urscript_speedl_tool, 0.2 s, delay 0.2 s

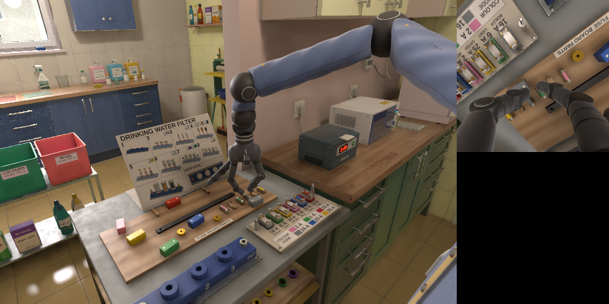R 43 513 830, 2 100 0, -100 2 2, 65, tips 0 -16 175, 15 15 178, -15 129 153. Base. Camera 596, -1 41 91, 100 4 0

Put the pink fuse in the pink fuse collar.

speedl(in_tool([0.017, 0.131, 0.049, 0.02, -0.03, -0.28]), a=5)
rq_move(146)
set_thumb([0.000, 0.000, 0.000])
set_index([0.000, 0.000, 0.000])
set_middle([0.000, 0.000, 0.000])
set_base([0.000, 0.000, 0.00])
